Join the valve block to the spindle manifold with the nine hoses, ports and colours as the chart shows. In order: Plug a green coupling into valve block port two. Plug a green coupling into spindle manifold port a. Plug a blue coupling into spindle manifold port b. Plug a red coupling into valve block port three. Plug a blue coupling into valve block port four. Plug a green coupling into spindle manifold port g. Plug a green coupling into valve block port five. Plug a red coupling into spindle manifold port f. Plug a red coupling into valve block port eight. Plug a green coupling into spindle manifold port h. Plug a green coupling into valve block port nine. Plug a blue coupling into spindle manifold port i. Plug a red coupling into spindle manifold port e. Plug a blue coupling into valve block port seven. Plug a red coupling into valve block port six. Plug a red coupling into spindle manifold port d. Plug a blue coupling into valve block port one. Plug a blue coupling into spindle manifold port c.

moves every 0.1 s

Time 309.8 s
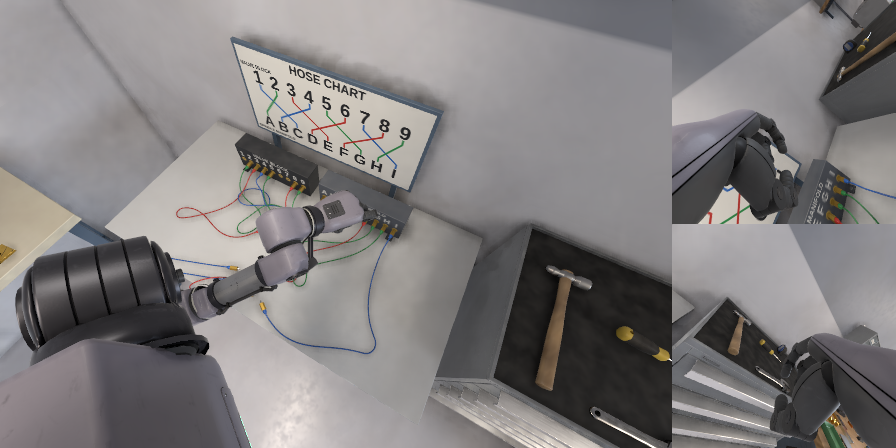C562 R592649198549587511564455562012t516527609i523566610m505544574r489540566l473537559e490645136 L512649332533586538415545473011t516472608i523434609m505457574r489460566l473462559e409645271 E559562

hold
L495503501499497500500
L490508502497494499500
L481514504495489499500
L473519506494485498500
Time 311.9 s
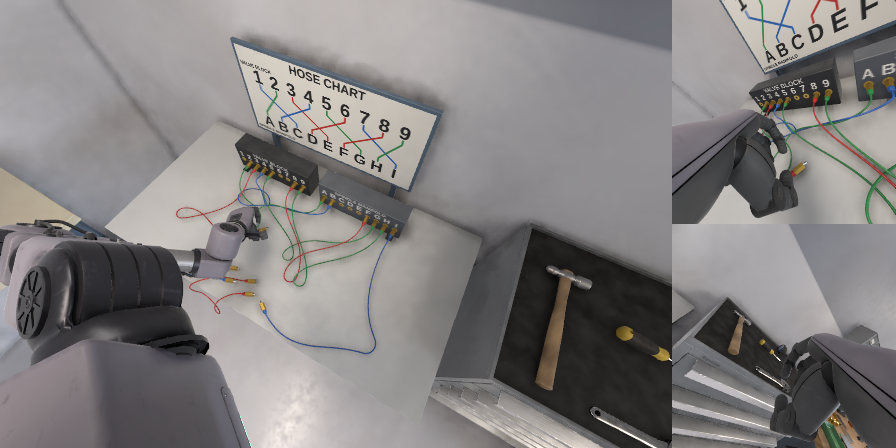C562 R592649198549587511564455562012t516527609i523566610m505544574r489540566l473537559e490645136 L435699352512599510523507403011t516472608i523434609m505457574r489460566l473462559e374608294 E559562

L470523513494486499500
L479521512496491500500
L487519509498495500500
L494514506
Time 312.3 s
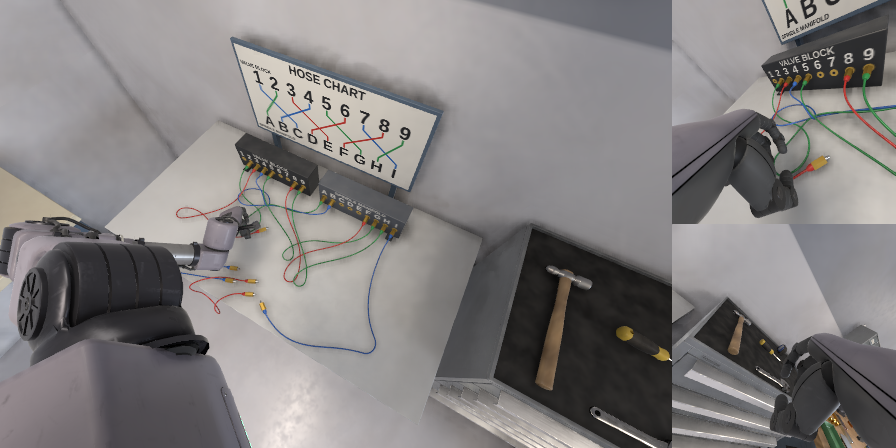C562 R592649198549587511564455562012t516527609i523566610m505544574r489540566l473537559e490645136 L425708357512599505538500407011t516472608i523434609m505457574r489460566l473462559e376610295 E559562

L497510504500499500500
L499507503
hold
hold
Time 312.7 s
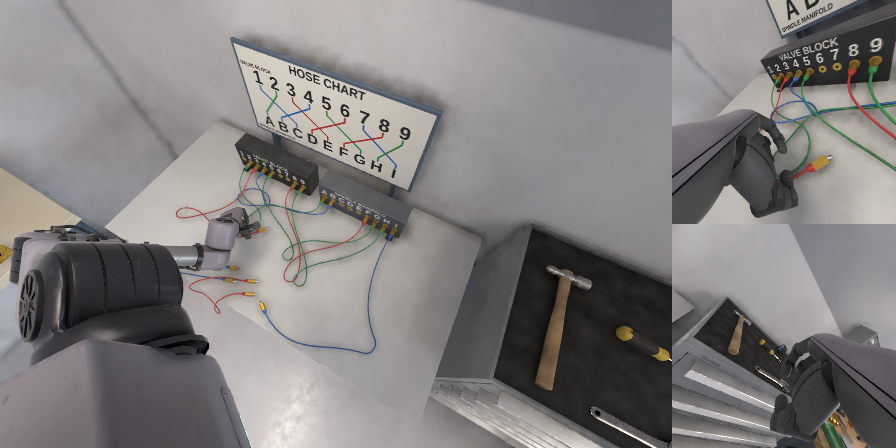C562 R592649198549586511564455562012t516527609i523566610m505544574r489540566l473537559e490645136 L424712358512599505538500408011t516472608i523434609m505457574r489460566l473462559e377613293 E559562

hold
hold
hold
L499500500
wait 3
L504502502
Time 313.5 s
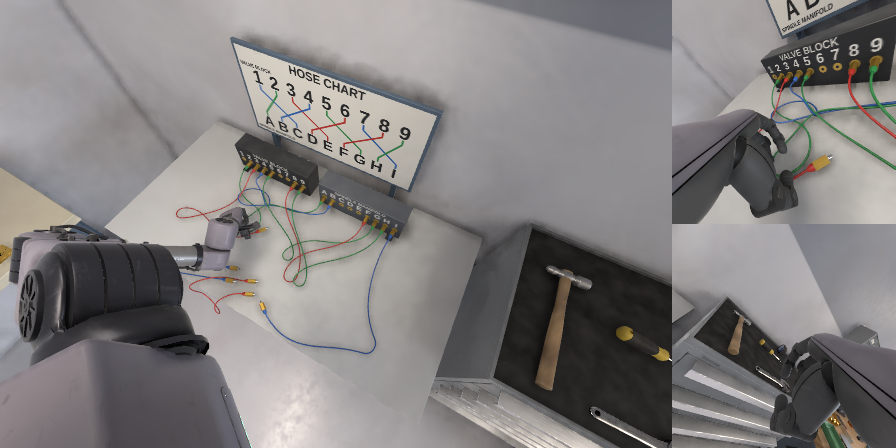C562 R592649198549587511564455562012t516527609i523566610m505544574r489540566l473537559e490645136 L424711358512599505538500408011t516472608i523434609m505457574r489460566l473462559e377613293 E559562

L510504503
L519508505
L525512507
L525515507
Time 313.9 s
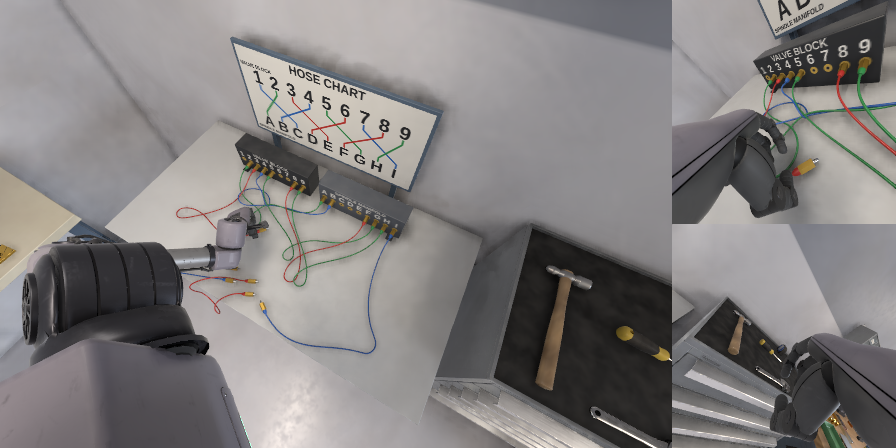C562 R592649198549587511564455562012t516527609i523566610m505544574r489540566l473537559e490645137 L431715360512599505538500408011t516472608i523434609m505457574r489460566l473462559e383621291 E559562

L519516506500500501500
L511516503
L505515502
L500512500
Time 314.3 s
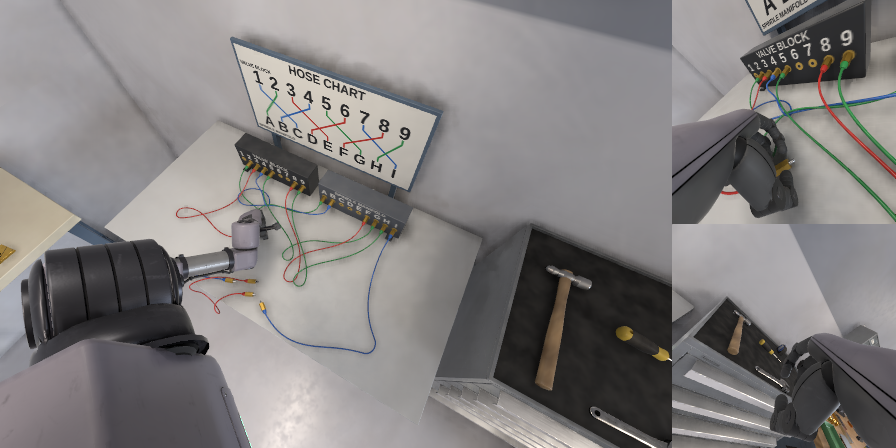C562 R592649198549586511564455562012t516527609i523566610m505544574r489540566l473537559e489645137 L436721362511599504538500408011t516472608i523434609m505457574r489460566l473462559e391631287 E559562

L498509500
L495505499
L492502498
L489500496
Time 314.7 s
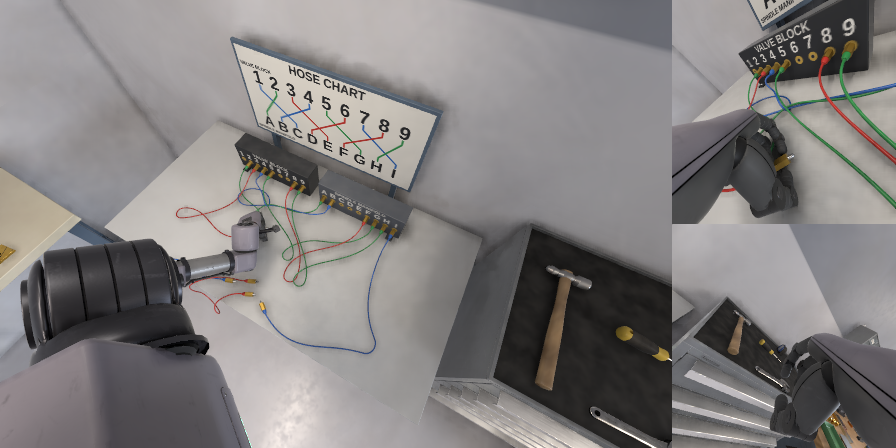C562 R592649198549586511564455562012t516527609i523566610m505544574r489540566l473537559e490645136 L434724361511599504538500408011t516472608i523434609m505457574r489460566l473462559e391631286 E559562

L488500496
L488500496
L489500497
hold
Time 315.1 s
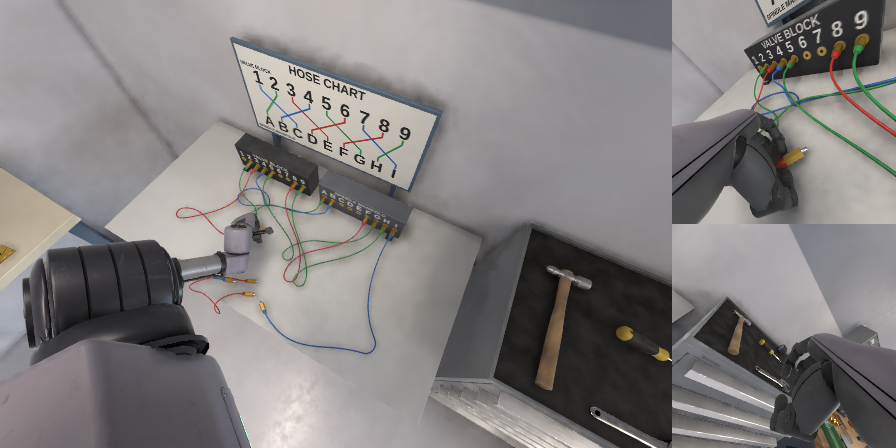C562 R592649198549587511564455562012t516527609i523566610m505544574r489540566l473537559e490645136 L430724360511599505538500408011t516472608i523434609m505457574r489460566l473462559e388629286 E559562

L499500501
L502500502
L502501502
L501501501
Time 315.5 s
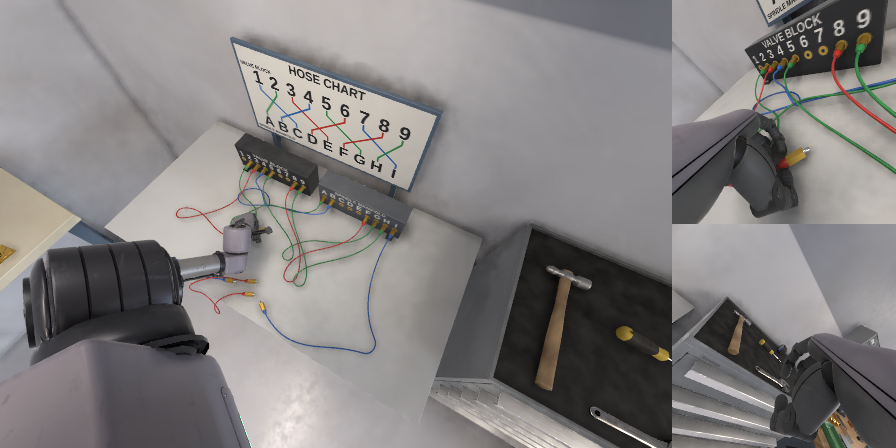C562 R592649198549587511564455562012t516527609i523566610m505544574r489540566l473537559e490645136 L430724360511599505538500408011t516472608i523434609m505457574r489460566l473462559e388629286 E559562

hold
Lt500500501
Li500500501
hold
L501500500t500501501
L501499500
L501501500
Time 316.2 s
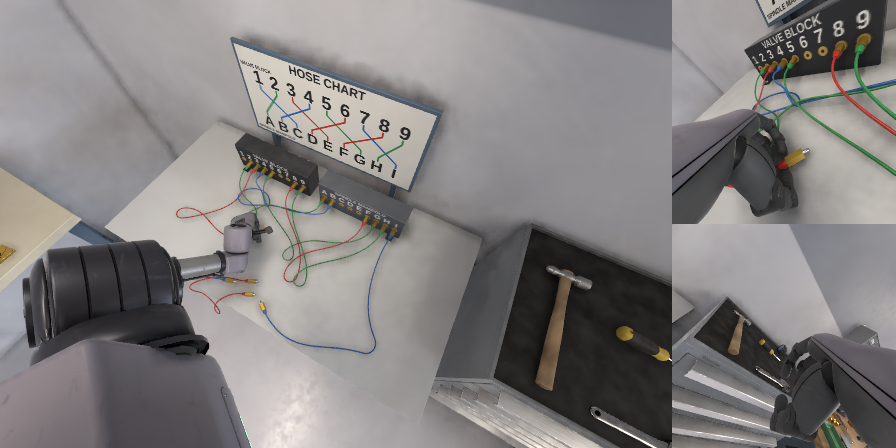C562 R592649198549587511564455562012t516527609i523566610m505544574r489540566l473537559e490645136 L430723360511599504538500408012t516473609i523435610m505457574r489460566l473462559e388629286 E559562

L501502500
hold
Lt500498500i500502500
Lt500495500i499505500
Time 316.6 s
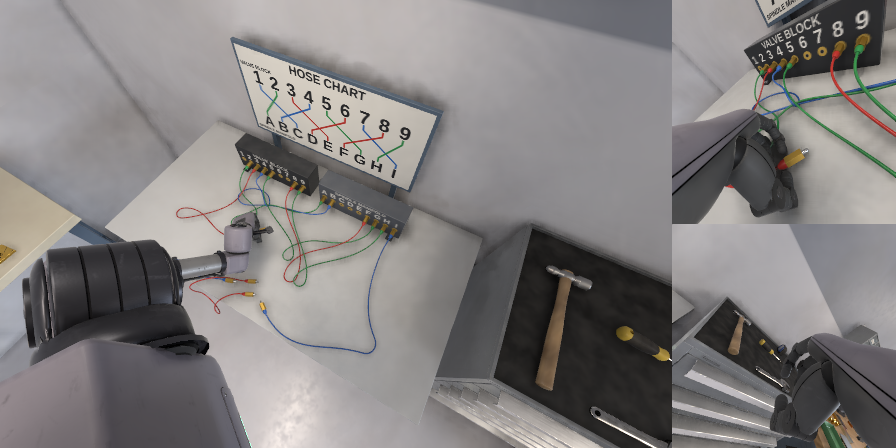C562 R592649198549587511564455562012t516527609i523566610m505544574r489540566l473537559e490645136 L430724360511599504538500408011t515473608i522436610m505457574r489460566l473462559e388629286 E559562

hold
Li499505500
Li499505500
Lt500498500i500505500
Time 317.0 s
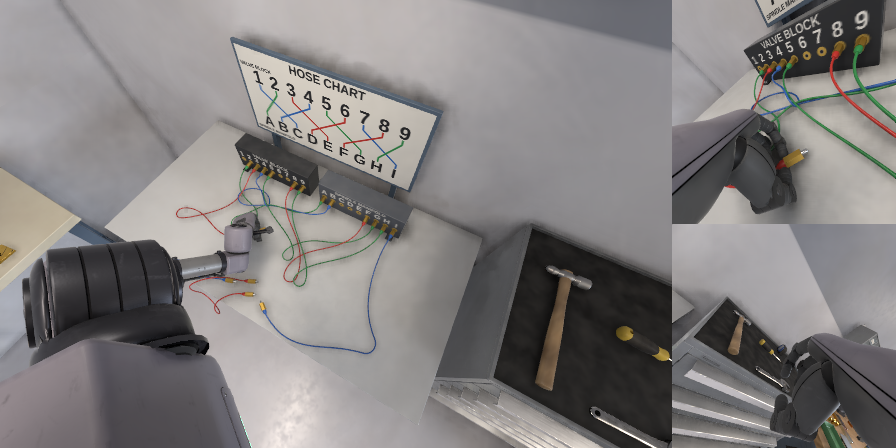C562 R592649198549587511564455562012t516527609i523566610m505544574r489540566l473537559e490645136 L430724360511599505538500408004t515468608i522442610m505457574r489460566l473462559e389629286 E559562

Lt500498500i500505500
Lt500499499i500502498
L499502499t501495497i500505496m500500497r500500497l500500498
Lt501491496i499507495
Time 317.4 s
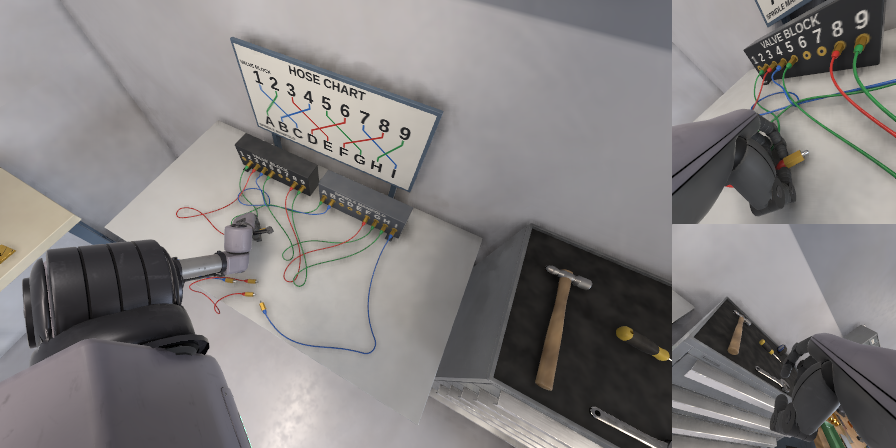C562 R592649198549587511564455562012t516527609i523566610m505544574r489540566l473537559e490645136 L430724360511599504538500408002t516468607i522444608m505457572r489460564l473462558e389629286 E559562

Lm500500497r500500497l500500497
Lt501492498i499507497m500500497r500500497
Lt501494499i499506498m500500497l500500498
L500499500t502495499i500505498m500500497r500500497l500500498
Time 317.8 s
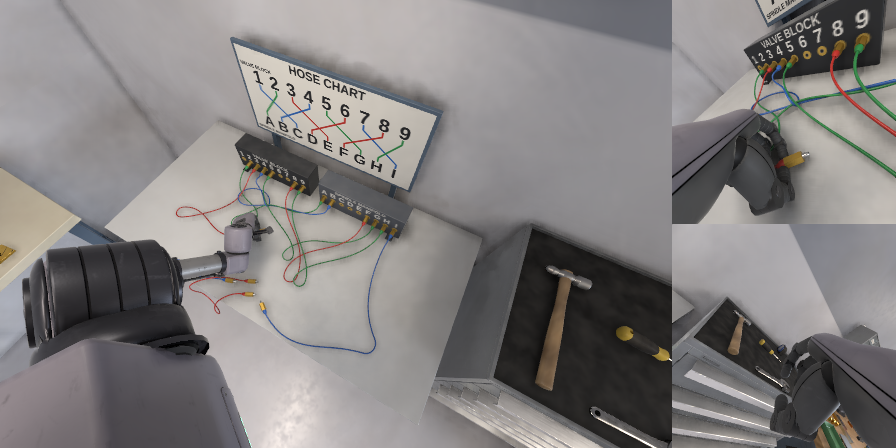C562 R592649198549587511564455562012t516527609i523566610m505544574r489540566l473537559e490645136 L430724360511599505538500408001t515467607i522444609m505457569r489460561l473462556e389629286 E559562

L500497500t502494498i500506497m500500497r500499497l500500498
L500492500t502495498m500500497l500499498
L501486500t501498499i500503499m500500497r500499498l500499498
L503481501r500499498l500499498
